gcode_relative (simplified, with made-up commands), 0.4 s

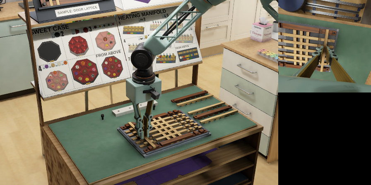R 586 613 62, 0 0 -100, 0 100 0, 11. Base. Camera -620 1306 950, 78 -43 -45, -49 -87 0

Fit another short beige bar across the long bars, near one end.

G91 G1 X-0.1 Y-0.4 Z-0.7 A-0.1 B0.1 C0.0 S22.3
